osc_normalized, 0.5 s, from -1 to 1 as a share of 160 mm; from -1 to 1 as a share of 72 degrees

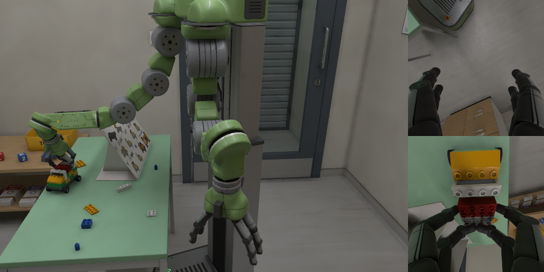R 526 -333 814, -21 -35 -91, 84 -55 1, 61, tips 18 -36 146, 18 41 146, -18 7 139, -18 -7 139. L 180 555 978, 0 0 -100, -65 76 0, 126, tips 18 74 147, 18 -74 147, -18 -74 147, -18 74 147. Base. Camera 451 1103 1507, -34 -85 -40, -93 37 0

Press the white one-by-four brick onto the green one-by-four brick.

[-0.004, -0.004, 0.074, 0.004, -0.005, 0.021, -0.38, 0.005, -0.075, 0.001, 0.000, 0.077, 0.003, 0.000, 0.223, 0.048, 0.000, -0.223, 0.048, -0.003, 0.000, 0.001, 0.000, 0.000, 0.000, -1.00, 0.000, 0.000, 0.000, 0.000, 0.000, 0.000, 0.000, 0.000, 0.000, 0.000, 0.000, 0.000, 0.000, 0.000, 0.000]
